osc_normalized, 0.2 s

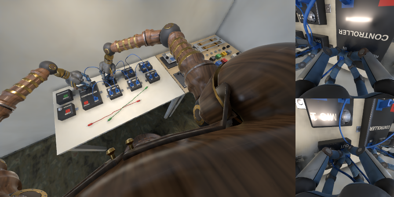R 771 38 63, 3 41 -91, 71 63 31, 4, tips 0 -9 173, 14 -8 176, -4 15 177, -10 1 174. L 771 187 61, 3 -40 -91, -74 60 -29, 6, tips 0 9 172, 16 6 174, -4 -16 174, -10 -1 171. Base. Camera 93 -29 759, 42 -22 -88, -46 -89 0

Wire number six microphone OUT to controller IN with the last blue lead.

[-0.001, -0.004, 0.017, -0.003, 0.001, 0.000, 1.00, 0.000, 0.000, 0.000, 0.000, 0.000, 0.000, 0.000, 0.000, 0.000, 0.000, 0.000, 0.000, 0.004, 0.009, 0.017, 0.048, 0.000, -0.009, 1.00, 0.000, 0.045, 0.027, 0.118, 0.026, 0.081, -0.020, -0.110, 0.078, -0.086, -0.007, 0.063, 0.000, 0.000, 0.000]
